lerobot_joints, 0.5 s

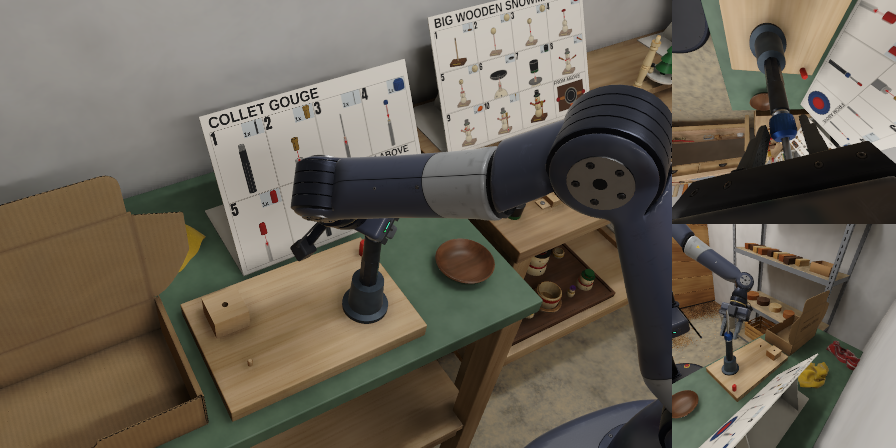R joints -42 42 75 -40 75 113, 514 218 236, 33 -54 -78, 84 55 -2, 45. Torso joints 540. Camera -105 562 959, 63 -29 -72, -37 -93 4
{"j1.pos": -41.5, "j2.pos": 41.6, "j3.pos": 74.9, "j4.pos": -40.0, "j5.pos": 75.3, "j6.pos": 112.9, "grip.pos": 41, "t1.pos": 540.1}

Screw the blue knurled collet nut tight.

{"j1.pos": -35.2, "j2.pos": 26.2, "j3.pos": 100.4, "j4.pos": -48.5, "j5.pos": 30.6, "j6.pos": 74.8, "grip.pos": 41, "t1.pos": 540.1}
